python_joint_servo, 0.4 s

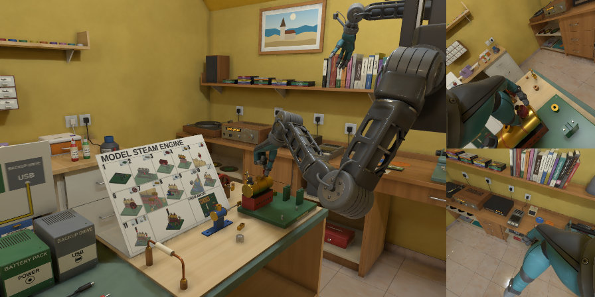R joints 2 135 11 105 -66 78 -61, 492 -417 559, 36 33 -87, 4 -94 -34, 96, tips 15 -12 123, 21 106 124, 4 106 125, -13 107 122. L joints 10 26 -26 120 14 -82 26, 487 156 146, -1 0 -100, -99 17 1, 5, tips 0 -33 125, 31 -60 125, 7 -44 70, -11 -42 62. Torso joints 595. Base. Camera -122 1103 503, 64 -73 -24, -75 -66 1
right.servo_j([0.027, 2.362, 0.199, 1.824, -1.153, 1.353, -1.061])
right.gripper.move(0.096)
right.move_thumb(0.015, -0.012, 0.123)
right.move_index(0.021, 0.106, 0.124)
right.move_middle(0.004, 0.106, 0.125)
right.move_ring(-0.013, 0.107, 0.122)
left.servo_j([0.167, 0.453, -0.449, 2.103, 0.240, -1.428, 0.449])
left.gripper.move(0.005)
left.move_thumb(0.000, -0.033, 0.125)
left.move_index(0.031, -0.060, 0.125)
left.move_middle(0.007, -0.044, 0.070)
left.move_ring(-0.011, -0.042, 0.062)
torso.move(0.595)
base.move(0.000, 0.000, 0.000)

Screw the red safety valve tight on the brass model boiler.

left.servo_j([0.167, 0.453, -0.449, 2.103, 0.241, -1.427, 0.448])
left.gripper.move(0.013)
left.move_thumb(0.018, -0.029, 0.125)
left.move_index(0.015, -0.065, 0.125)
left.move_ring(-0.011, -0.042, 0.061)
